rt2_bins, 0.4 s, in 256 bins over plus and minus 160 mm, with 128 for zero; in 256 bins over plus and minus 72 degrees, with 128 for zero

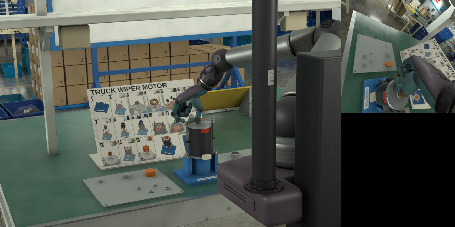R 564 63 182, 1 1 -100, 56 83 2, 1, tips 18 35 106, 19 59 108, 6 44 74, -10 41 66, -21 39 60. Base. Camera -1074 771 662, 90 -36 -24, -38 -93 -3

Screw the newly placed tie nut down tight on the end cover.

0 127 127 127 127 129 82 255 128 130 126 128 124 126 129 128 127 128 128 127 128 128 126 128 128 128
